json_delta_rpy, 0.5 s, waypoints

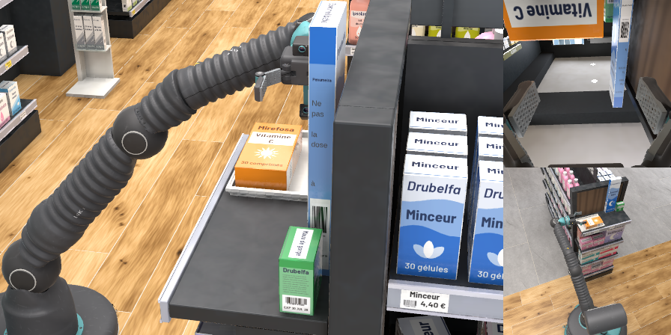R 360 -540 1112, -71 -70 -7, 71 -71 0, 96. Camera -324 -1508 1629, 47 75 -47, 84 -54 -3

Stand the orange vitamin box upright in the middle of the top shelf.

{"arm": {"position": {"x": -37.6, "y": -6.9, "z": -43.6}, "rotation": {"roll": 14.6, "pitch": -14.0, "yaw": -1.2}}}
